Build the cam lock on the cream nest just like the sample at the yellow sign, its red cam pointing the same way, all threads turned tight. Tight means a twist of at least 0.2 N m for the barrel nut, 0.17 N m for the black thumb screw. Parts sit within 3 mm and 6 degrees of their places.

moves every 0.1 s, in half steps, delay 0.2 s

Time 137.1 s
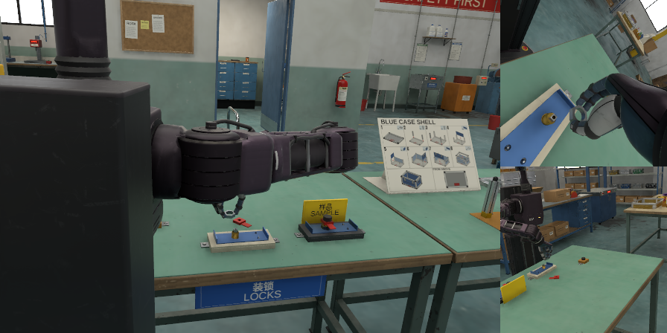C518 R496609481498600505410501457022t512522604i520557605m505557605r491536547l482535543e543550434

R501500497499498498500
hold
hold
R497504499
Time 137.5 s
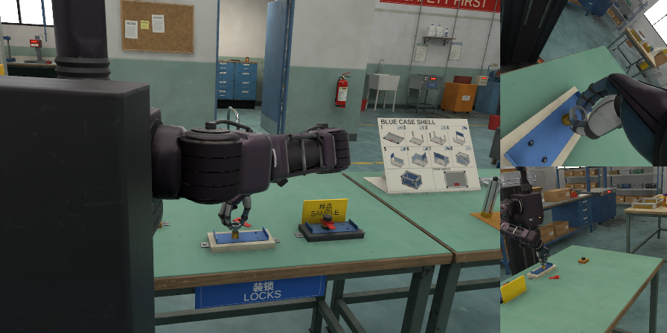C518 R498613479499600500413499451022t512522604i520557605m505557605r491536547l482535543e542549436

R497508499
R499512498
R499512498
R499510498
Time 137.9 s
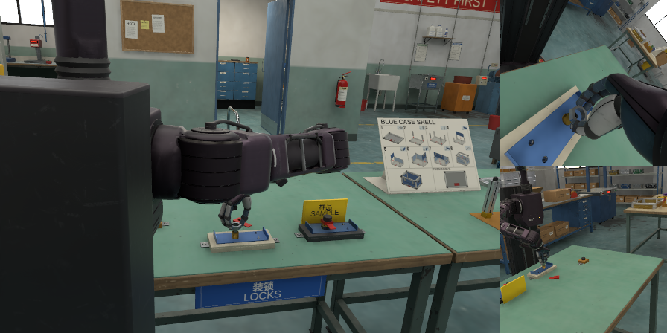C518 R498614479499600500413499451022t512522604i520557605m505557605r491536547l482535543e542550436

R497508499
R499506498
R498506497
R498506497
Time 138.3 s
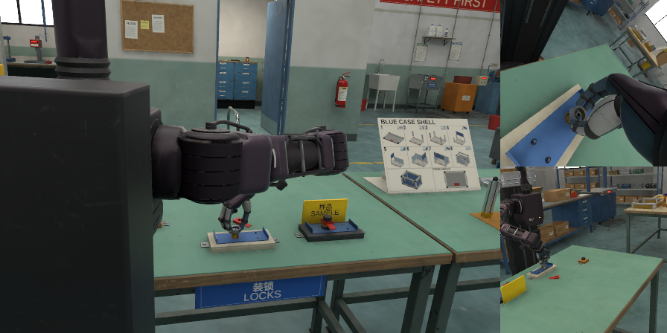C518 R498616479499600500413499451022t512522604i520557605m505557605r491536547l482535543e541551436

R498508497
R497508499
R497508499
hold
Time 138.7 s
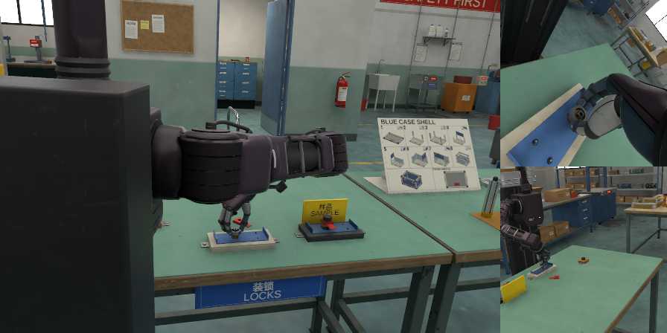C518 R498618479499600500413499451022t512522604i520557605m505557605r491536547l482535543e541552436

R499502498
hold
hold
R499500498500516500500t502516496m500491496
R499500498501536497500t502517496i499492498
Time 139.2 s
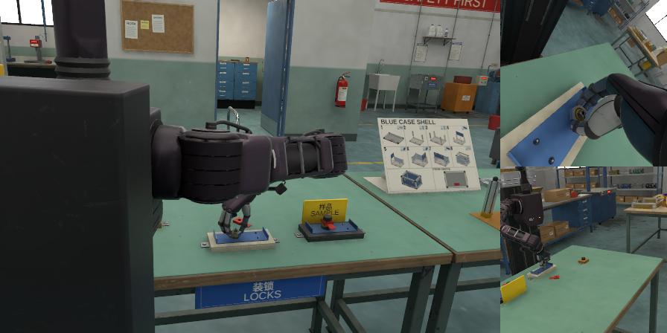C518 R498618479499600500413499451022t512522604i520557605m505557605r491536547l482535543e541552436

R499502498501570497500t502517495
R500502500501598497500e552480443
R500502500500612500500
R500502500500614500500
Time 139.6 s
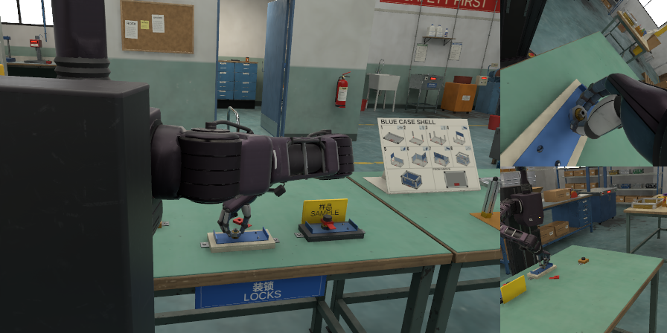C518 R498619479501600500402501480022t512522604i520556605m505557605r491536547l482535543e547551429

R499502498501598502500e527460464
R499500498501582502500
R499502498501568502500e511474487
R496502498500566500500
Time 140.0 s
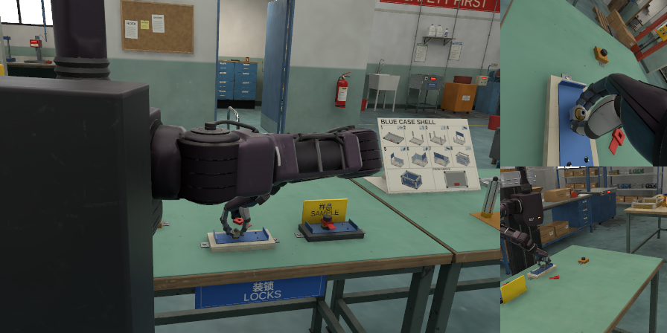C518 R498619479501600500415501553022t512522604i520557605m505557605r491536547l482535543e553543422

R498502497500572500500
R499502498500580500500e510546478
R500502500500588500500
R500502500502602499500t504517496i499491498
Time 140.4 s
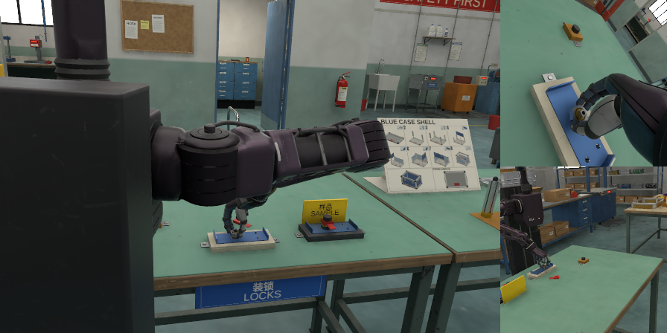C518 R498619479500600499448501585022t511522604i520557605m505557605r491536547l482535543e555546419

R498502501502614499500
R498502501502622499500e458532558
R494502499500614500500e440486586
R494502499499594498500e428424600
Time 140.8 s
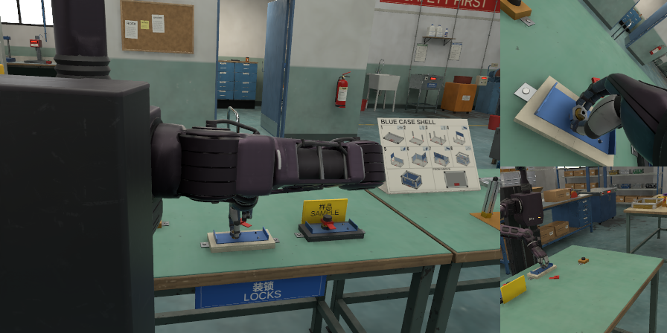C518 R498619479499600500517500599022t512522605i520556605m505557605r491536547l482535543e551555424

R497502499498576497500
R502500499498568497500
R501502497498578497500e403420571
R501502497499598498500t505517495e389428568
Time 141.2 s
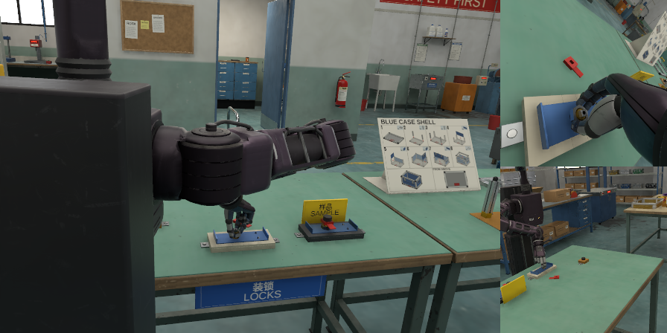C518 R498619480499600501562500578022t511522605i520556605m505557605r491536547l482535543e537541440

R501500497499614498500e384444559
R499500498499620498500e393460544
R499500498499594498500e422476529
R497500499499552498500
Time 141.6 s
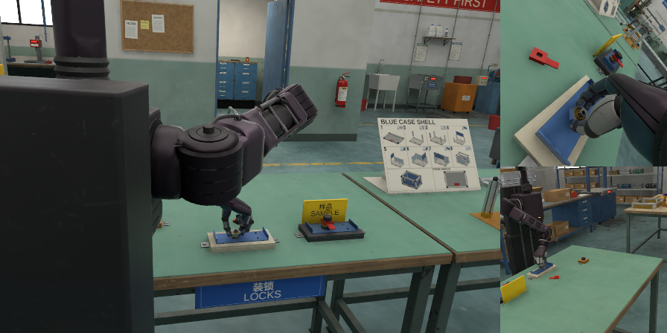C518 R498619479500600501599500515022t513522605i520556605m505556605r491536547l482535543e517529451

hold
hold
Rt502517495m499492498
R497500499497496499500t501508498i500496499m500496499
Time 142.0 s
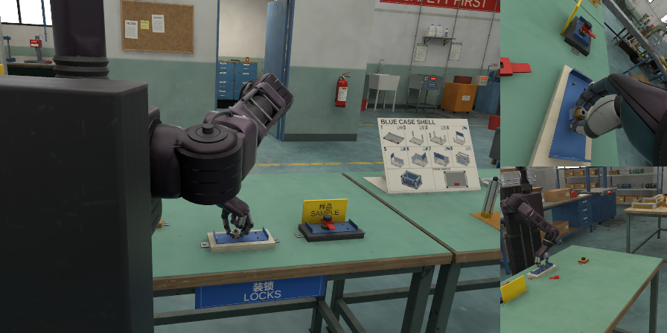C518 R498619479500600501600500492022t513522605i520556605m505556605r491536547l482535543e512528452

R497498499497490499500t500499500i500501500m501500500
R497498499500476500500t500498500i500502500m500502500
R497498499500458500500t500496500i500504500m500504500e506484494
R499498498500426500500t500493500i500507500m500507500r500499502l500500501
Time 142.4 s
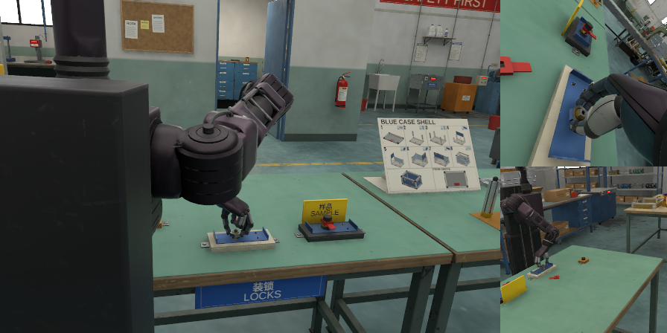C518 R498619479500600500600500497024t513520605i520558606m506557605r491536547l482535543e512527452

R499498498499398498500t500494500m500505500r500498503l501498503
R498498497500382500500t500497500i500503500r500498505l500498504e569492467
R498500497500378500500r500500504l500499502e598512454
R498500497500378500500r500500502l500500501e615524439
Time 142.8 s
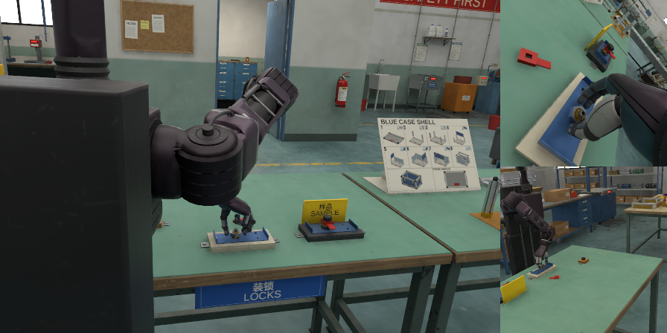C518 R498619480501600500588499548037t513514605i520564606m505564605r491534550l482534545e519524449

R498500497500378500500r500500502l501500501e612526427
R497498499501378502500
R499498498501380502500r500500502l500500501
R500498500501392502500r500500502l500500501
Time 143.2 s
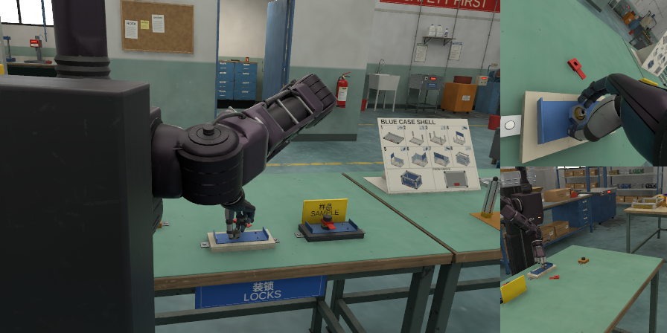C518 R498619479501600499526500597037t513514605i520564606m505564605r491534553l482533547e539528437

R502500499500408500500l500500501
R500498500500420500500l500500501
R498498501500436500500l500500501
R499498503501452502500l500500501
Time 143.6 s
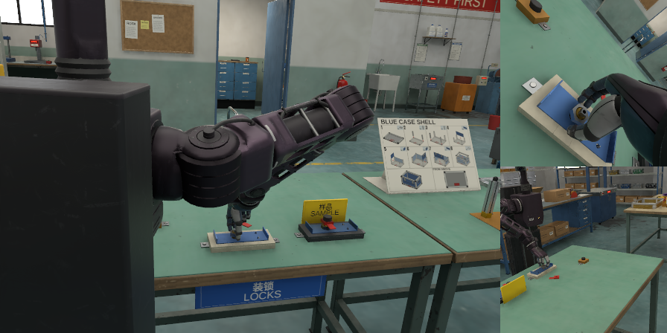C518 R498619479501600499452501588037t513514605i520564606m505564605r491534555l482533549e548530428

R500498500500462500500l501500501
R500498500500466500500
R498498501500466500500
R497500502500464500500
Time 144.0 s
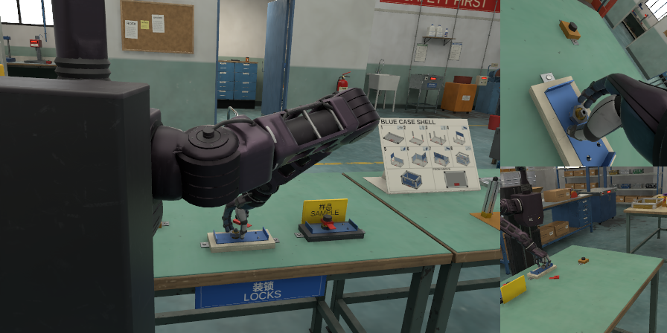C518 R498619479501600500431501573037t513514605i520564606m505564605r491534555l482533550e549530427

R496500498500462500500
R500500496500446500500
R500500496500426500500
R499498498500408500500
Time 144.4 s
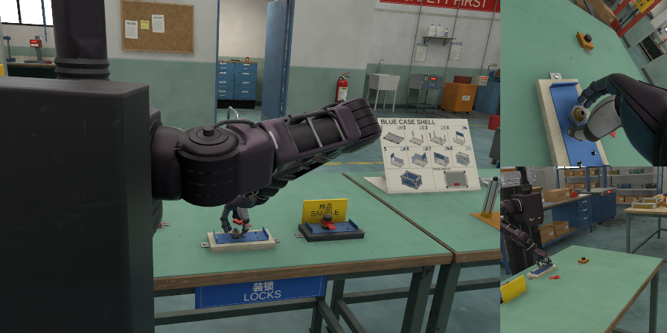C518 R498619479501600500416501554037t513514605i520564606m505564605r491534555l482533550e552539425

R497498499501394502500e464538548
R496498500500384500500
R496500500500376500500
R497502499500380500500e422504576
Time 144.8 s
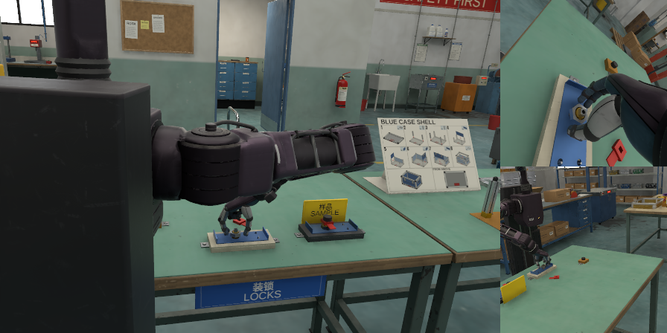C518 R499618479500600500400500495037t513514605i520564606m505564605r491534555l482533550e546547431

R498502497499388498500e415478576
R498498497501398497500
R500496500501424497500
R503496501501460497500e442454536
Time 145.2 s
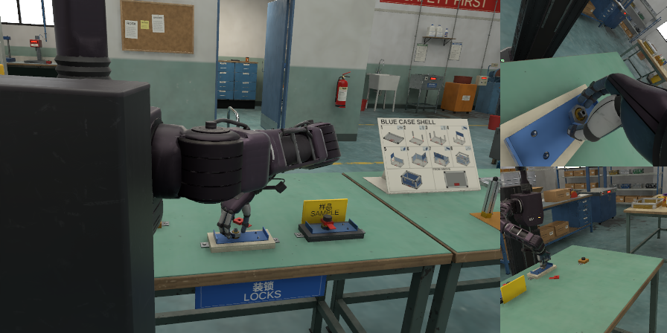C518 R498619479499600500432499427037t513514605i520564606m505564605r491534555l482533550e531545445

hold
hold
hold
hold
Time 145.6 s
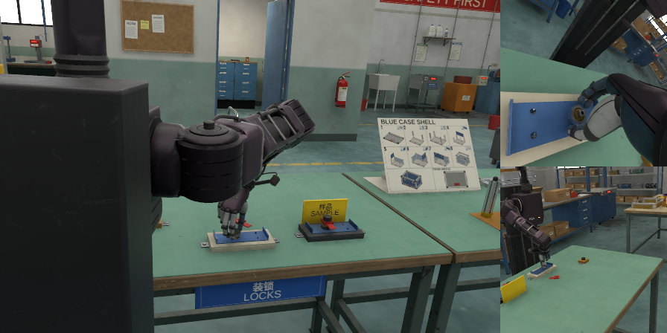C518 R498618479499600500453500412037t513514605i520564606m505564605r491534555l482533550e524539449

Rt500502500i500498500m500499500
R497498499501502497500t500513500i500488500m500488500
R497498499499506498500i500488500
R499500498500508500500t500506499i500497499m500497499e514510492
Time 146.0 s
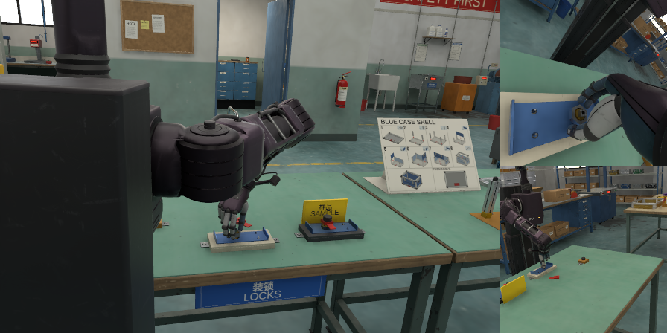C518 R498619479500600500452500412031t513517605i520561606m505561605r491534555l482533550e524539449

R499500498500512500500t501511497i499495498m500497498r500500498l500500498e516514492
R499502498500522500500t502518494i499492497m499493496
R497500499500538500500r500500497e534510479
R496502498502570499500t502517495i499490498m499491497l501500498e564518459
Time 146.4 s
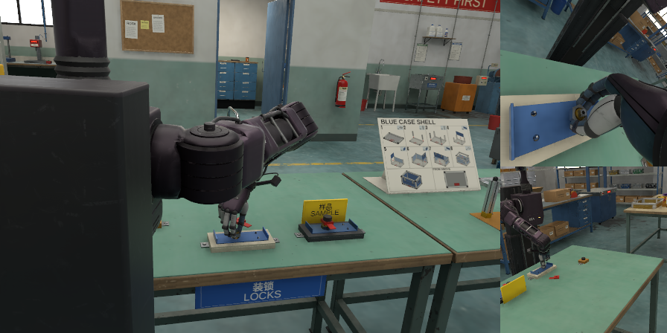C518 R498619479501600500445500416022t512523604i520558605m505558605r492534554l482533548e526541448

R498502497502600499500m500491497r500500498
R499502498503618501500r500500498l501500498
R499500498501622502500r500500498l500500498
R497500499501624502500
